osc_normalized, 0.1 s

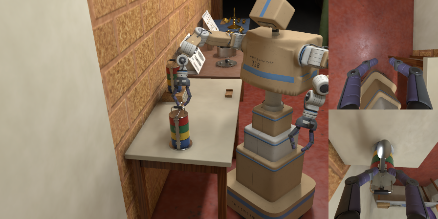R 593 -162 957, 29 25 -92, -65 76 0, 22, tips 0 -19 146, 0 19 147. L 386 437 860, 43 3 -90, 64 -71 28, 25, tips 0 21 145, 0 -20 146. Base. Camera 1558 1142 1722, -49 -75 -44, -81 58 -9

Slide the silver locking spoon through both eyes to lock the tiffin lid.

[-0.097, -0.054, 0.006, 0.000, 0.000, 0.000, 0.66, 0.000, 0.000, 0.000, 0.000, 0.000, 0.000, 0.000, 0.000, 0.000, 0.000, 0.000, 0.000, 0.60, 0.000, 0.000, 0.000, 0.000, 0.000, 0.000, 0.000, 0.000, 0.000]
